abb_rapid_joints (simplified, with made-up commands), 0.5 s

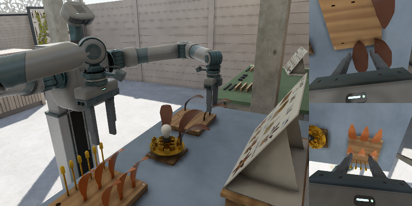R joints 110 58 -93 111 -75 99 -126, 535 -334 246, 0 0 -100, 0 -100 0, 62. L joints 94 52 -94 96 -87 89 -136, 629 348 116, 0 0 -100, 0 100 0, 73. Torso joints 665. Base. Camera 1031 -770 578, -53 77 -34, 83 55 -5
T_ROB_R: MoveAbsJ [110.1,58.0,-93.2,111.4,-75.2,98.6,-126.0], v10, fine, tool0;
T_ROB_R: g_MoveTo 62.4;
T_ROB_L: MoveAbsJ [94.5,52.0,-94.0,95.9,-87.4,89.1,-136.3], v10, fine, tool0;
T_ROB_L: g_MoveTo 73.1;
Set_torso [665.3];
Set_base [0.0,0.0,0.0];

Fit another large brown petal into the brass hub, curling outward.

T_ROB_L: MoveAbsJ [94.2,51.9,-94.1,96.1,-87.7,88.7,-136.0], v10, fine, tool0;
Set_base [-0.2,0.0,0.0];
